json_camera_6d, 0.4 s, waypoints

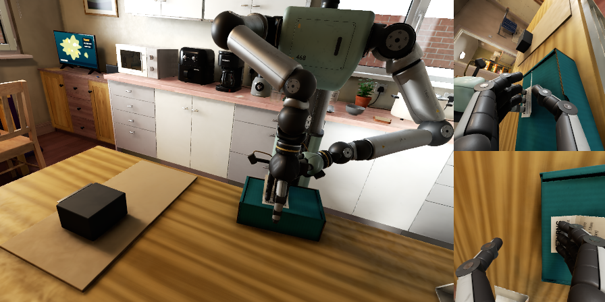R 132 147 627, -13 96 25, 19 -22 96, 94, tips 0 -56 145, 23 56 147, 0 55 146, -23 55 147. L 170 79 746, -92 31 -23, 1 60 80, 14, tips 0 13 146, 23 -20 147, 0 -19 146, -23 -19 146. Base. Camera 1313, 9 -90 -43
{"right": {"position": [0.132, 0.147, 0.627], "rotation": [-0.973, -0.175, 0.152, 0.190, -0.224, 0.956], "gripper": 0.094, "thumb": [0.000, -0.056, 0.145], "index": [0.023, 0.056, 0.147], "middle": [0.000, 0.055, 0.146], "ring": [-0.023, 0.055, 0.147]}, "left": {"position": [0.170, 0.079, 0.746], "rotation": [-0.385, -0.737, 0.556, 0.006, 0.600, 0.800], "gripper": 0.014, "thumb": [0.000, 0.013, 0.146], "index": [0.023, -0.020, 0.147], "middle": [0.000, -0.019, 0.146], "ring": [-0.023, -0.019, 0.146]}, "base": [0.000, 0.000, 0.000]}

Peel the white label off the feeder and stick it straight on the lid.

{"right": {"position": [0.131, 0.153, 0.631], "rotation": [-0.973, -0.175, 0.153, 0.187, -0.202, 0.961], "gripper": 0.096, "thumb": [0.000, -0.056, 0.145], "index": [0.023, 0.053, 0.148], "middle": [0.000, 0.056, 0.147], "ring": [-0.023, 0.057, 0.147]}, "left": {"position": [0.171, 0.075, 0.753], "rotation": [-0.379, -0.739, 0.556, 0.007, 0.599, 0.801], "gripper": 0.007, "thumb": [0.000, 0.006, 0.143], "index": [0.023, -0.020, 0.147], "middle": [0.000, -0.020, 0.146], "ring": [-0.023, -0.019, 0.146]}, "base": [0.000, 0.000, 0.000]}
